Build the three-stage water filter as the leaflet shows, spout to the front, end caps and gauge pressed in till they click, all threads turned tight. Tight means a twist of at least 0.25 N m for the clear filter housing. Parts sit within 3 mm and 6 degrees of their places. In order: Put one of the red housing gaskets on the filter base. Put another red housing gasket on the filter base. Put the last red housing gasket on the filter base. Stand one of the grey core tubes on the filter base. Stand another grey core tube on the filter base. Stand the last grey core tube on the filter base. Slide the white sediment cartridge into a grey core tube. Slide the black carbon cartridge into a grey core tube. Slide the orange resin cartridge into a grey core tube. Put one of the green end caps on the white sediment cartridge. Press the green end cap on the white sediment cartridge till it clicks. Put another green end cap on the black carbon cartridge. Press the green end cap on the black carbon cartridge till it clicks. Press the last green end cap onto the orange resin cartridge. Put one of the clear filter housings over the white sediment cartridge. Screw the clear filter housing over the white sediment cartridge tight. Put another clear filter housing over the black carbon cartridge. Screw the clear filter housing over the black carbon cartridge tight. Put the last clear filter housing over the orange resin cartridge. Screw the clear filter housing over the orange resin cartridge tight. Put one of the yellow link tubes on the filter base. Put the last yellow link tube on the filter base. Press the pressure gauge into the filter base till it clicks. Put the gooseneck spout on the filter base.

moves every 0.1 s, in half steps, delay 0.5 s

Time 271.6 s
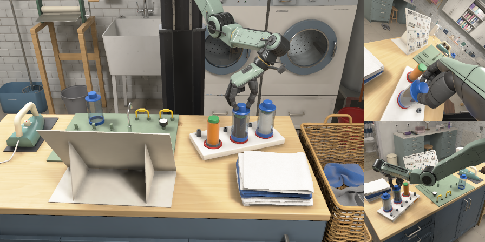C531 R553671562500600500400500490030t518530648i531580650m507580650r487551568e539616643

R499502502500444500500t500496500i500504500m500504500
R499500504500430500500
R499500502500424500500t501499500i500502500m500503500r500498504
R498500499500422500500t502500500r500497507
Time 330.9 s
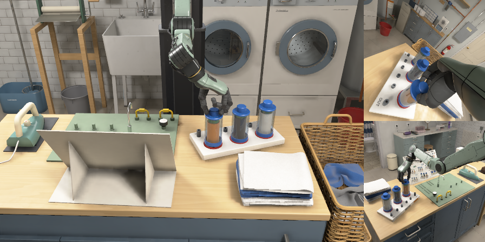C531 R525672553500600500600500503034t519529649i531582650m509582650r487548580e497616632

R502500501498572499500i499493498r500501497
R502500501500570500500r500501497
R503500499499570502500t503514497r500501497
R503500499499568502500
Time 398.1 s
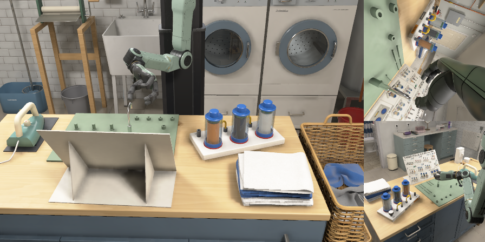C531 R449674582468527409594500466054t519519648i531593650m508593650r487548579e494677704

R502546501
R500522500
hold
hold
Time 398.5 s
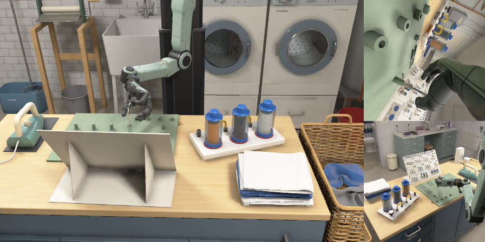C531 R443693581467522408594500466054t519519648i531593650m508593650r487548579e493676704

hold
hold
R496500482t501503500i500498500m500498500
R490500463t501505500i500495500m500495500
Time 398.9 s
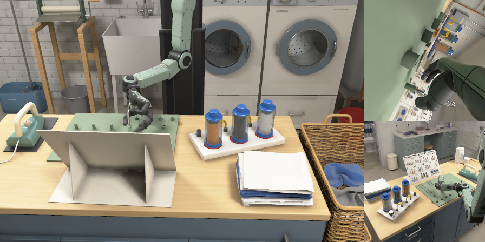C531 R443702581466522408594500465054t519519648i531593650m508593650r487548579e493677704

R489500460
R490500469t500504500i500496500m500496500
R495500485t500503500i500496500m500496500
R497498497t500503500i500496500m500496500
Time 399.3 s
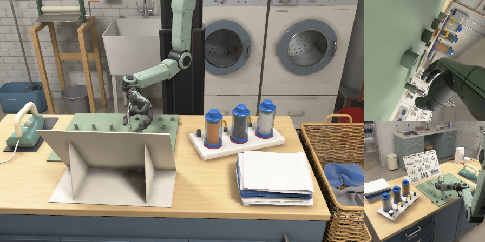C531 R443702581466522409594500465054t519519648i531593650m508593650r487548579e493677704

Rt500503500i500496500m500496500
Rt500504500i500496500m500496500
Ri500496500m500496500
Rt500504500i500496500m500496500
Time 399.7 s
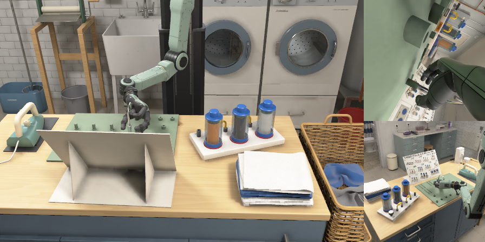C531 R441702573466522408594500465043t520525648i531587650m508587650r487548579e489676699

Rt499504500i500496500m500496500
Rt499504500i500496500m500496500
Rt500504500i500496500m500496500
Rt500504500i500496500m500496500
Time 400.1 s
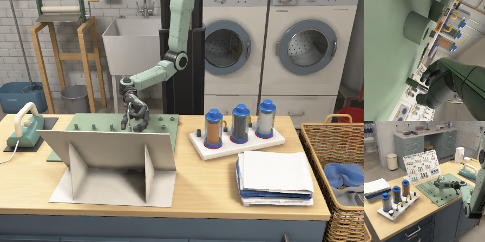C531 R441702573466522409594500465033t520529649i531581650m508581650r487548579e488676698

Rt500504500i500496500m500496500
Rt500504500i500496500m500495500
Rt500504500i500495500m500495500
Rt500504500i500495500m500498500
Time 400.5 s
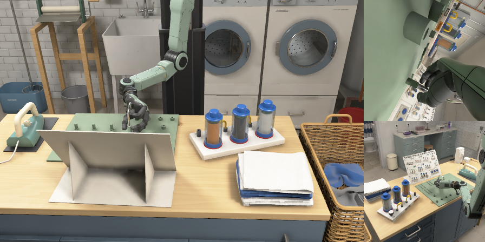C531 R441702573466522409594500465024t519533649i531577650m508577650r487548579e488676698

R500500500t499500500i500499500
Rt500506498i499497498m500497498r500500499
R500498500t501511496i498495497m499494497r500500497
R500482500t502515496i498493498m499493497r500500496
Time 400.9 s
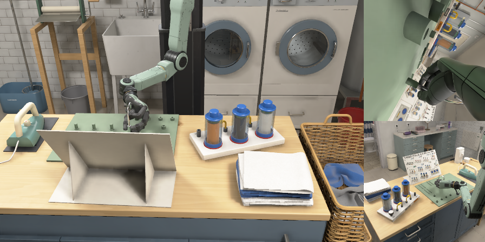C531 R441702573466522409594500465015t520538649i531572650m508572650r487548579e488676698

R500466500i499493498r500500496
R500460500r500500497
R500458500m500493497r500500497
R500462500t501513496r500501497
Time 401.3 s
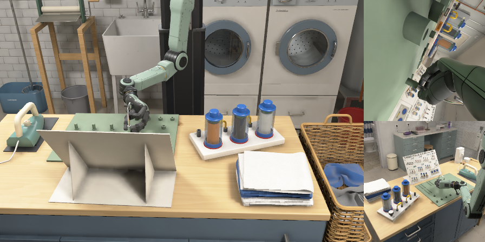C531 R441702573466522409594500465012t519540648i531571650m509571650r487548579e488676698

R500468500
R500480500r500501497
hold
Rr500501497
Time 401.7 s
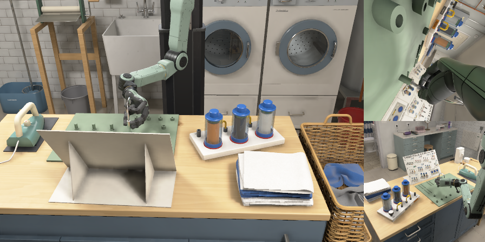C531 R441695573466523409594500465011t520541648i531570650m508570649r487548574e488676698

hold
hold
R526496499503496499500r500502499
R554492496508494496500
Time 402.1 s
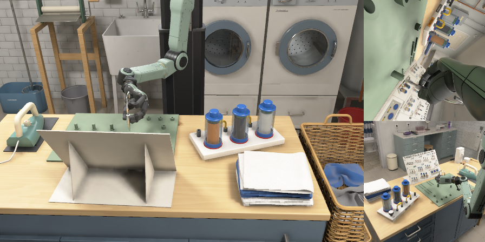C531 R441689573466523409594500465011t520540648i531570650m508570649r487550570e488676698

R576490495511490493500
R589488493511488493500
R598488494511486493500
R600488493512486491500
R598488492512484491500
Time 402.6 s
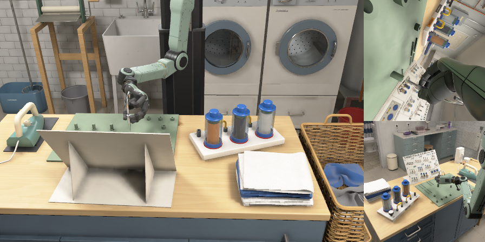C531 R443689573468523408594500467011t520540648i531570650m508570649r487551568e489676699

R598488492510484491500
R598490492510484491500
R600490493507484492500
R598486492507482492500
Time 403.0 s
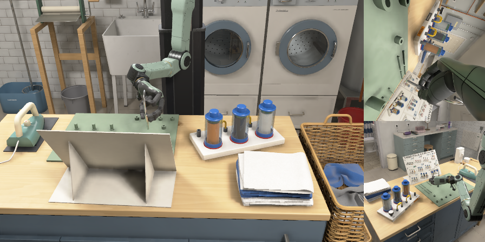C531 R462687571476532408597498474011t520540648i531570650m508570649r487552567e493676701

R594486493508482490500
R581496492505486491500
R561510494504488495500
R533520497501492496500
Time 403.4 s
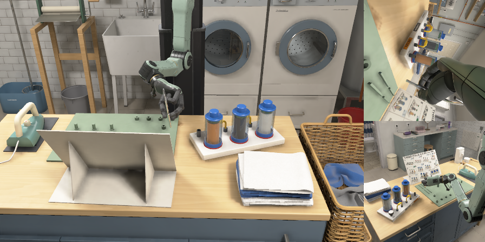C531 R485685570488541410599493484011t520540648i531570650m508570649r487552567e495676701

R509524499
R500516500
hold
R500500500
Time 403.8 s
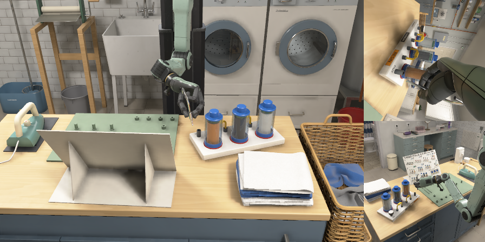C531 R506683568501546411599488495011t520540648i531570650m508570649r487552567e496676699

hold
hold
hold
hold
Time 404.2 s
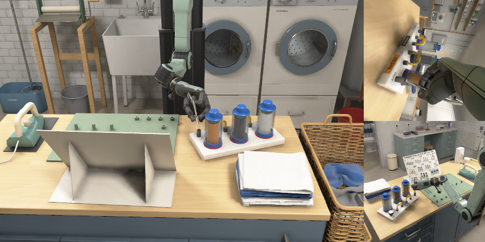C531 R510687568504547412599487498011t520540648i531570650m508570649r487552567e496676698

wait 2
R500504500500504500500
R502508501
R502508501500504500500
R500506500
R498504499
R497502497
R499502497497500501500
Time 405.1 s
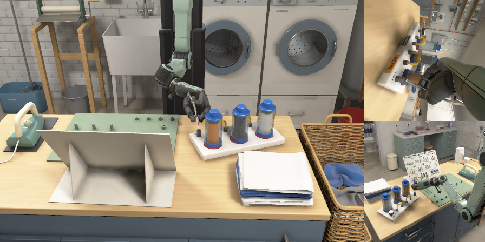C531 R510688568503547412599486496011t520540648i531570650m508570649r487552567e497676699

R499504502492500506500
R504506508486500510500
R508506513481500512500
R510508514478500515500
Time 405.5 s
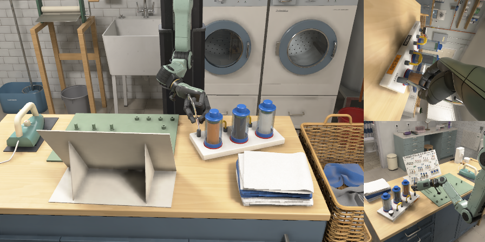C531 R510689568502547412599486495011t520540648i531570650m508570649r487552567e497676700

R508508513478500515500
R506504508486500510500
hold
R500500500
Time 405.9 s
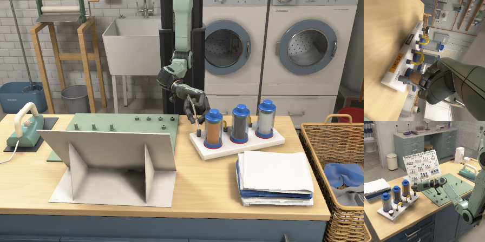C531 R510690568500542409599490496011t520540648i531571650m508570649r487552567e497677702

hold
hold
hold
R502516501496498505500
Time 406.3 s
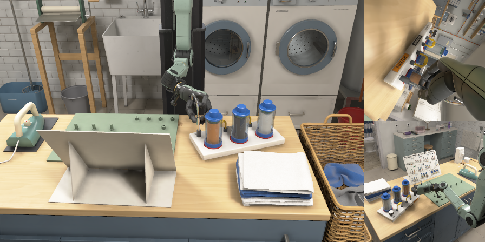C531 R512691570497528404600499497011t520540648i531570650m508570649r487552567e499677709

R502530501495498509500
R501528503
R501520503t501514495m499494498
hold
R500502500
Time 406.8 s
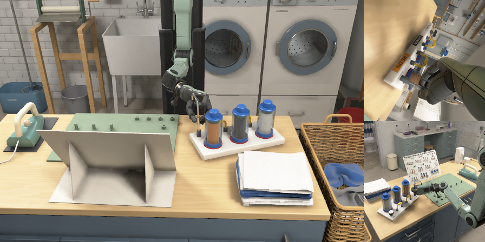C531 R512691570497528404600500497011t520540648i531570650m508570649r487552567e499677709

hold
hold
Rt500507498i499497499m500497499
R500500500t500500501i500499500m500499500
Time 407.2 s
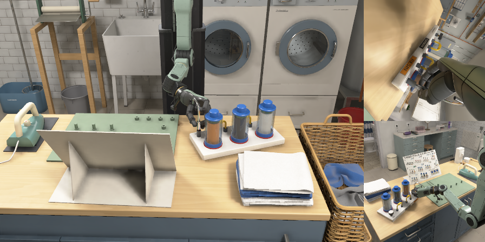C531 R512697571497526403600503497011t520541648i531571650m508570650r487552567e499677710

Rt500499500i500501500m500501500
hold
Rt500500499i500501500m500501500
Rt500499500i500501500m500502500
Rt500495500i500506500m500505500r500500501
Rt500491500i500509500m500510500r500498505
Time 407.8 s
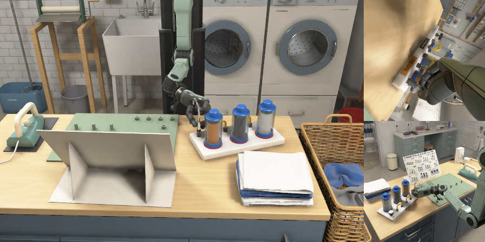C531 R512697571497526403600503497012t520539649i531571650m508570650r487552567e499677710

Rt500491500i500510500m500510500r500499506
Rt500495500i500506500r500499506
Rr500499506
Rr500498505
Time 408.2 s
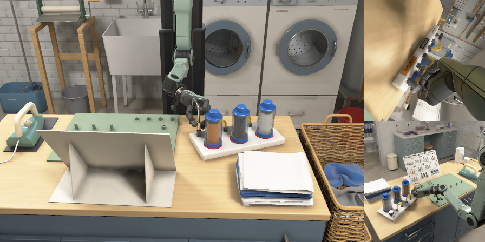C531 R512697570497526403600503497015t520538648i531573650m508572650r487552567e499677710

Rr500498504
hold
hold
R500500525r500500501
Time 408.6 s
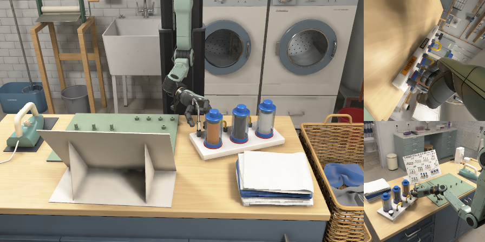C531 R512697570497526403600503497035t520529648i531583650m508583650r487551573e499677710

R501500551
R503500565
R503498565
R501500564
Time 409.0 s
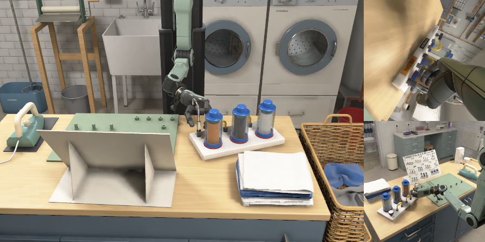C531 R512697570497526403600503497036t520529648i531584650m508584650r487548579e499677710

R501502551
R501500526
hold
R498500499
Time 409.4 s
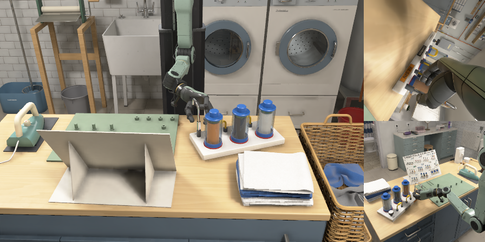C531 R512697582497526403600503497036t520529648i531584650m508584650r487548580e501676718

hold
R497498501500498500500
R483492511504494499500
R463484521510492501500
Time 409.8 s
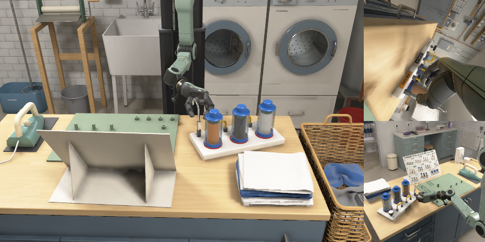C531 R513697590497526403600503497036t520529648i531584650m508584650r487548580e503675728

R443476529515488501500
R432470536519486500500
R425468537521484501500
R423468539523484502500
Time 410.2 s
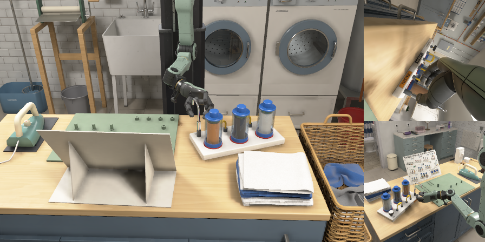C531 R512696591498526404600503499036t520529648i531584650m508584650r487548580e504675728

R425470537521484501500
R432472537521486501500
R448478528516490502500
R464486517512492502500
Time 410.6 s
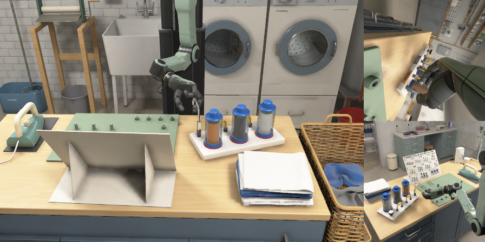C531 R500691598507537407600503509036t520529648i531584650m508584650r487548580e506676723

R482494509
hold
hold
hold
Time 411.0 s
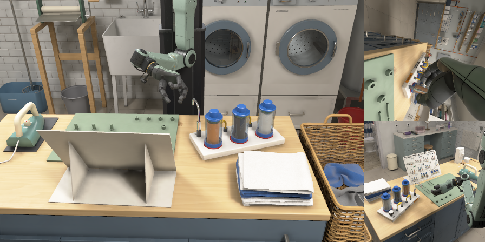C531 R485685607517549415598501521036t520529648i531584650m508584650r487548580e500677711

hold
hold
hold
R500498500
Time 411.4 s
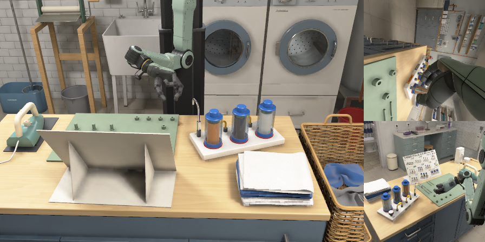C531 R482684609519553417597501523036t520529648i531584650m508584650r487548580e496677707

hold
hold
hold
hold
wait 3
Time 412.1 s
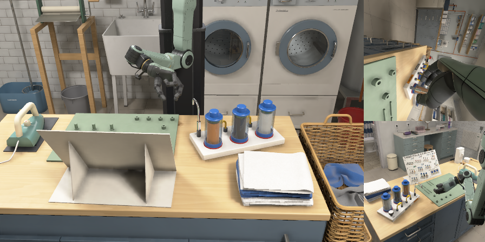C531 R482684609519553417597501523036t520529648i531584650m508584650r487548580e496677707

hold
hold
hold
hold
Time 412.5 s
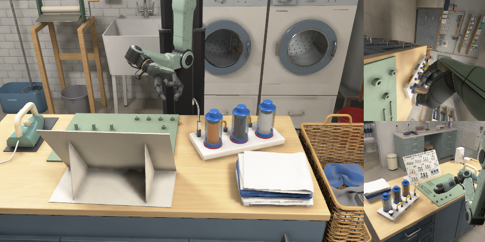C531 R482684609519553417597501523036t520529648i531584650m508584650r487548580e496677707

hold
hold
hold
hold
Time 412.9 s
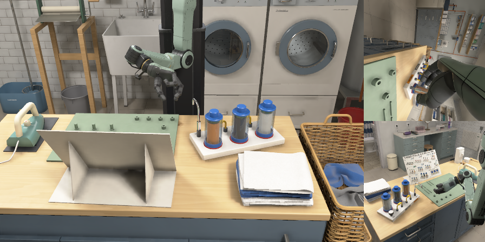C531 R482684609519553417597501523036t520529648i531584650m508584650r487548580e496677707

done
